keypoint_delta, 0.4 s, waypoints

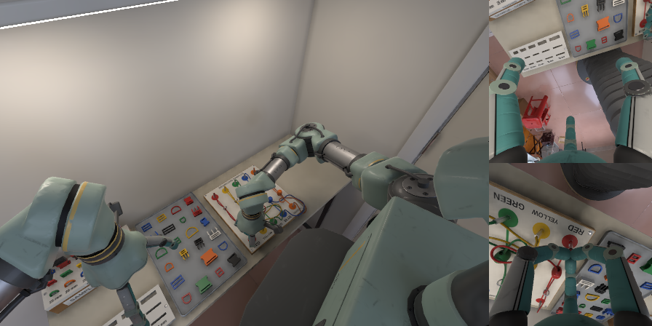R 18 731 346, 0 100 -1, -83 0 -55, 1, tips 0 -8 133, 7 5 133, -8 5 133. L -207 467 135, 0 100 0, 62 0 78, 142, tips 0 82 147, 71 -41 147, -71 -41 147. Base. Camera 1537, 0 73 69, 100 1 0

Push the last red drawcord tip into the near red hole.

R500489500541501527460501474t500475500i522512501m479512501 L500500500
